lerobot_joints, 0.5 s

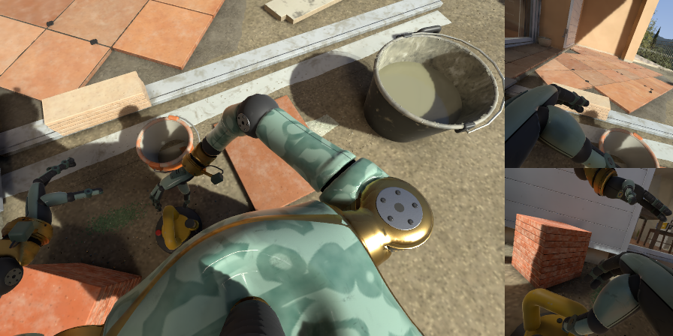R joints 85 -13 18 64 -111 52 65, 305 114 148, -48 43 -76, 27 90 34, 52, tips 13 7 105, 18 71 106, 3 71 105. L joints 139 41 -24 125 -69 58 67, 397 230 292, 36 -79 -49, -91 -40 -2, 81, tips 13 10 103, 18 -89 104, 3 -89 105. Torso joints 25. Camera 104 -23 739, 32 -16 -93, -44 -90 0
{"right_j1.pos": 85.4, "right_j2.pos": -12.5, "right_j3.pos": 18.1, "right_j4.pos": 64.3, "right_j5.pos": -111.5, "right_j6.pos": 51.8, "right_j7.pos": 65.0, "right_grip.pos": 64, "right_thumb_x.pos": 12.7, "right_thumb_y.pos": 6.7, "right_thumb_z.pos": 104.7, "right_index_x.pos": 17.9, "right_index_y.pos": 71.2, "right_index_z.pos": 105.8, "right_middle_x.pos": 3.2, "right_middle_y.pos": 71.1, "right_middle_z.pos": 105.3, "left_j1.pos": 139.0, "left_j2.pos": 40.7, "left_j3.pos": -24.4, "left_j4.pos": 124.6, "left_j5.pos": -69.1, "left_j6.pos": 57.9, "left_j7.pos": 67.3, "left_grip.pos": 100, "left_thumb_x.pos": 12.7, "left_thumb_y.pos": 10.2, "left_thumb_z.pos": 103.3, "left_index_x.pos": 17.8, "left_index_y.pos": -89.0, "left_index_z.pos": 104.3, "left_middle_x.pos": 3.4, "left_middle_y.pos": -89.4, "left_middle_z.pos": 105.3, "t1.pos": 24.9}

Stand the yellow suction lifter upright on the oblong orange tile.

{"right_j1.pos": 84.7, "right_j2.pos": -13.5, "right_j3.pos": 17.5, "right_j4.pos": 63.2, "right_j5.pos": -112.3, "right_j6.pos": 52.7, "right_j7.pos": 65.5, "right_grip.pos": 65, "right_thumb_x.pos": 12.7, "right_thumb_y.pos": 6.6, "right_thumb_z.pos": 104.7, "right_index_x.pos": 17.8, "right_index_y.pos": 71.0, "right_index_z.pos": 105.7, "right_middle_x.pos": 3.3, "right_middle_y.pos": 71.0, "right_middle_z.pos": 105.3, "left_j1.pos": 139.0, "left_j2.pos": 40.7, "left_j3.pos": -24.4, "left_j4.pos": 124.6, "left_j5.pos": -69.1, "left_j6.pos": 57.9, "left_j7.pos": 67.3, "left_grip.pos": 100, "left_thumb_x.pos": 12.7, "left_thumb_y.pos": 10.2, "left_thumb_z.pos": 103.3, "left_index_x.pos": 17.8, "left_index_y.pos": -89.0, "left_index_z.pos": 104.3, "left_middle_x.pos": 3.4, "left_middle_y.pos": -89.4, "left_middle_z.pos": 105.3, "t1.pos": 24.9}
